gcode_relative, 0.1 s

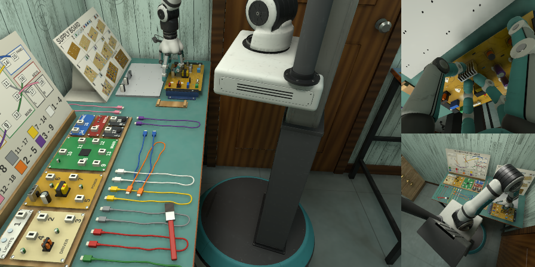R 478 -222 843, -4 -1 -100, -96 -28 4, 20, tips 0 -18 146, 91 -30 144, 10 15 146, -10 15 146, -91 -30 144. Base. Camera -31 914 1461, 24 -74 -62, -95 -32 1

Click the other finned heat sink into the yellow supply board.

G91 G1 X1.9 Y-0.2 Z5.1 A0.0 B0.0 C0.0 S22.0
M100 (index) 2.8 -1.2 -2.4
M100 (little) -3.8 -1.4 -3.4
